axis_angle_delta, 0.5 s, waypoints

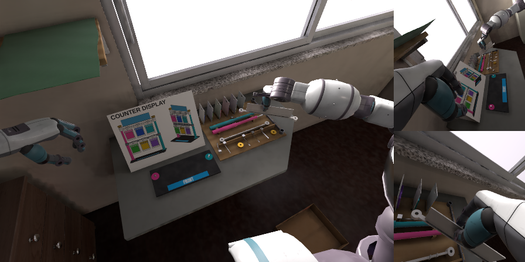R 804 -188 135, 5 -2 -100, 92 -39 6, 0, tips 22 48 152, 29 66 154, 5 65 154. L 508 583 420, 15 -16 -98, -68 70 -22, 24, tips 22 -35 154, 30 -80 155, 6 -80 154. Base. Camera 132 279 865, 63 -9 -77, -21 -98 -5

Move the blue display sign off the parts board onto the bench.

right position: 3.9 -9.6 -2.2; rotation: -0.01 -0.01 -1.00 33.0; thumb: 0.2 2.0 -0.8; index: 0.0 -1.4 -0.6; middle: 0.1 -0.7 -0.3
left position: 0.0 0.0 0.0; gripper: 2.4; thumb: 0.0 0.0 0.0; index: 0.0 0.0 0.0; middle: 0.0 0.0 0.0
base: 0.0 0.0 0.0
